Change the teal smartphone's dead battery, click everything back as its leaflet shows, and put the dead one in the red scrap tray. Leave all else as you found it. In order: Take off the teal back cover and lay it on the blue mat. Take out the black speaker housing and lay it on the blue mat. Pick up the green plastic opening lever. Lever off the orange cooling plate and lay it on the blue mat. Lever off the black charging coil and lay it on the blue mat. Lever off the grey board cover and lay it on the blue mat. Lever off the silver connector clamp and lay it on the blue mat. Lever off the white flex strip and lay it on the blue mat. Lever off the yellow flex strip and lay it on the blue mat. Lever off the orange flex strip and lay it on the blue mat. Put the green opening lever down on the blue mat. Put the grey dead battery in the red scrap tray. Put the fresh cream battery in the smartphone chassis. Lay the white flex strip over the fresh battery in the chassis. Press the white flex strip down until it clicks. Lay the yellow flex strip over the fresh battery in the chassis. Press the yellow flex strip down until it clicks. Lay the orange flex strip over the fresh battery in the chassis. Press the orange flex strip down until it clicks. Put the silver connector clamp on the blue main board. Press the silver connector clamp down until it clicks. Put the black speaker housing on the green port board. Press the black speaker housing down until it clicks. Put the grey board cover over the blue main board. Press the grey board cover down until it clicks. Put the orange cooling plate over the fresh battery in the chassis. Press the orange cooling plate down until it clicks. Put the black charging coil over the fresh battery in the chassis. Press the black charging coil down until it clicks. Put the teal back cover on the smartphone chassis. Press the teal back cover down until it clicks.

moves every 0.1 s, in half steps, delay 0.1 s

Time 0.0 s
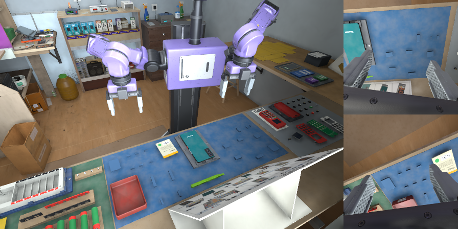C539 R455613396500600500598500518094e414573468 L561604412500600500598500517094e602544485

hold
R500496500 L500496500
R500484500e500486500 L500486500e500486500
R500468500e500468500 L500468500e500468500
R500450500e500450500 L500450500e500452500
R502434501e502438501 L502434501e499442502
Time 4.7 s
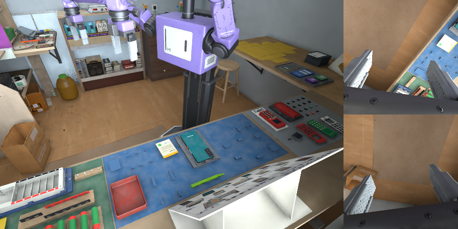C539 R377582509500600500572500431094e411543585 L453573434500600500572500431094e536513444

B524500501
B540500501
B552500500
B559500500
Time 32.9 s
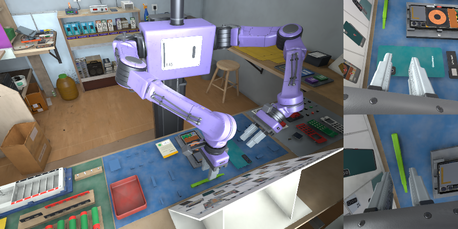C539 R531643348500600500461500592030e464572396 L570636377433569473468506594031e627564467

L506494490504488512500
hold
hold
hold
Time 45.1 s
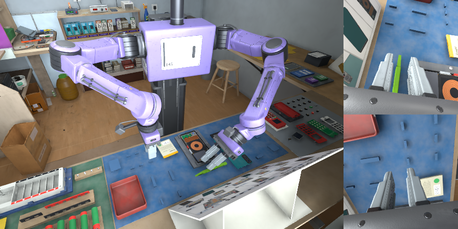C539 R480637364500600500459500591024e409562406 L529645356430564469459500591028e602573440

L499546502
L500532500
L500520500
hold
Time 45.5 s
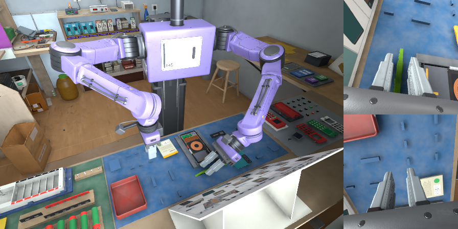C539 R480637364500600500459500591024e409563406 L528651357430564470460500592028e602577440

hold
hold
L500500500500500500472
hold
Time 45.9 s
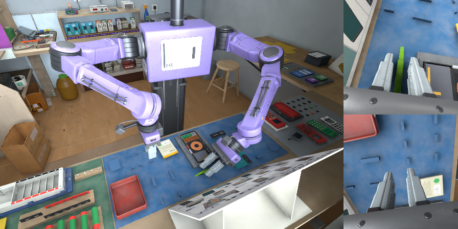C539 R480637364500600500459500591024e409563406 L529653356430564470460500592019e601578440

hold
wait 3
L500496500
L500490500
L500474500
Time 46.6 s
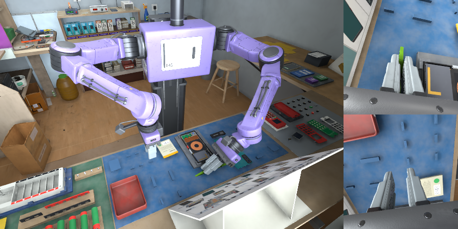C539 R480637364500600500459500591024e409563406 L529652356430564470460500592010e601578440

L499456502
L500438504500496500500
L497428510500494500500
L495436520503484499500
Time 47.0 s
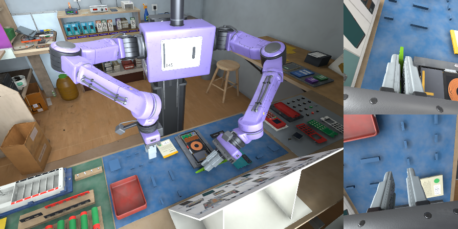C539 R480637364500600500459500591024e409563406 L528646357430564469459500591010e602574440

L492452533504474498500
L490472548505464499500
L490486559505456499500
L491494567505450499500
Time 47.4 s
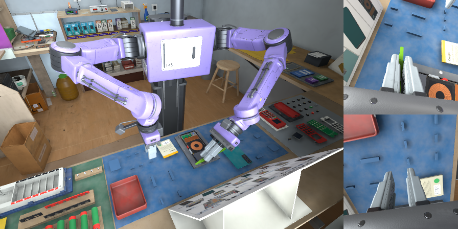C539 R480637364500600500459500591024e409563406 L527638362435565461447499585010e604562443

L491498569507448497500
L492500568507448497500e423386508
L495502567508448495500e406392505
L495502567505448496500e394402507
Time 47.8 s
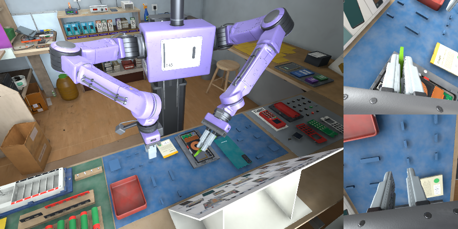C539 R480637364500600500459500591024e409562406 L526638372448567447426497567010e598546445

L496502570505446496500e386414511
L496504570505446496500e381426515
R503500502 L495502571508446495500
R511500509 L495502571508448495500
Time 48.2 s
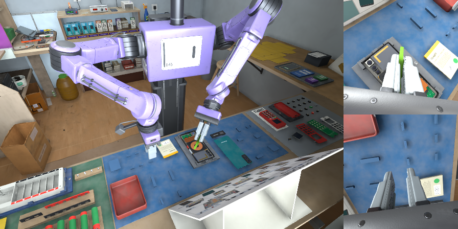C539 R480637364500600500459500591024e409562406 L525638384468570436409496541010e578529447

R524502519 L495502571508448495500
R546506537 L494504573507448497500e409470520
R569508553500500500503 L494504573507446497500e435484512
R586512567 L493502575507448497500e453496505
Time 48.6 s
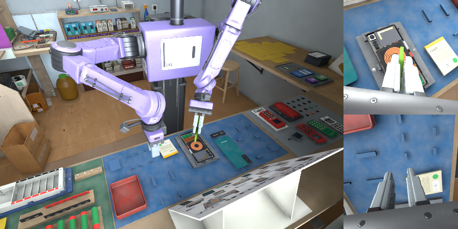C539 R484637367500600500459500591024e411562405 L524638393486572432402497517010e566524450

R596512573 L494504576507448497500e470506496
R601512576 L494506573507450497500e472510493
R600512578 L493512570507454497500e477520484
R598512577 L494520557505464496500e483532474
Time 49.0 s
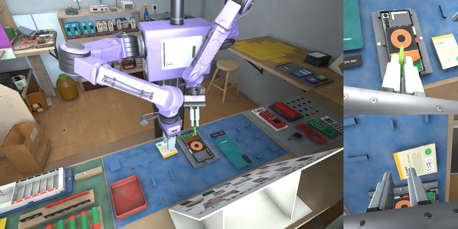C539 R498639378500600500459500591027e419562401 L523639405506574433401498489010e560524450

R593512571500500500503 L494530541504476498500e494542464
R576510559 L497534524503486499500e501544463
R558508544 L498530511e504538470
R535504528 L499520506e502526480
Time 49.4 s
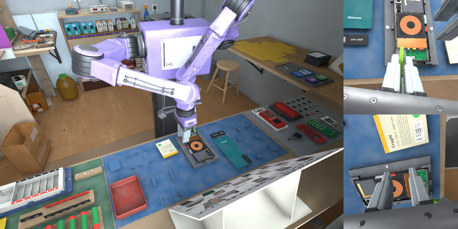C539 R513641390499600500459500591030e433563396 L523644411516575436403500476010e558530445

Le502514489
hold
hold
hold
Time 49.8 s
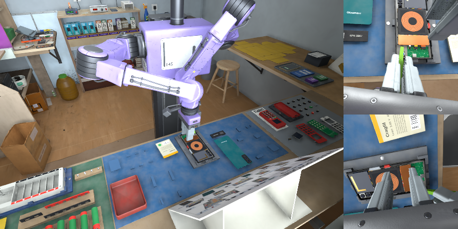C539 R515642391500600500459500591030e434563396 L522645412516575436403500475010e558532444

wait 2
R509506508 L500502500e505506496
R519514516 L501504498e510512492
R531528526500498500500 L502508497e514516488
R535538530 L502510497e514518488
